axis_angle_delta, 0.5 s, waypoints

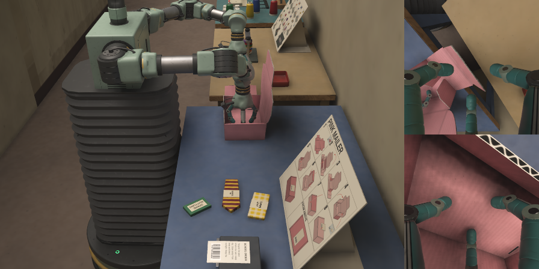R 479 34 14, 0 0 -100, -3 100 0, 68, tips 0 -43 144, 37 20 143, -36 20 143. L 459 338 112, 0 -22 -98, 2 98 -22, 62, tips 0 39 141, 34 -19 141, -33 -20 141. Base. Camera 434 -1546 980, -7 84 -54, 100 6 -4

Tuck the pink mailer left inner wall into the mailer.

right position: 0.0 -0.1 -1.2; rotation: 0.89 0.31 0.33 0.5; gripper: 6.9; thumb: 0.0 0.2 0.1; index: 0.0 0.2 0.2; middle: -0.1 0.1 0.2
left position: 2.8 2.6 -5.1; rotation: -0.08 0.08 0.99 2.9; gripper: 6.2; thumb: 0.0 -0.1 -0.1; index: 0.0 0.0 0.0; middle: 0.0 0.0 0.0
base: 0.0 0.0 0.0
